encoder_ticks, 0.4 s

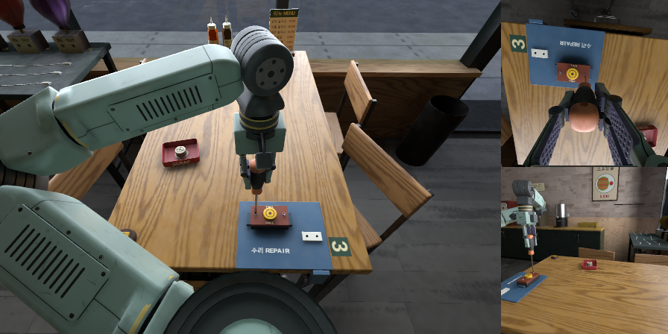R joints -67 103 66 133 64 98 105, 540 -15 202, 0 0 -100, -8 100 0, 30. Torso joints 601. Base. Head 0 50. Camera 233 0 596, 64 0 -77, 0 -100 0
1282,3215,2800,3559,2777,3162,3246,30,601,0,0,2048,2048,2616

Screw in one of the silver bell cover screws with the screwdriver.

1289,3201,2791,3561,2779,3179,3726,22,601,0,0,2048,2048,2616
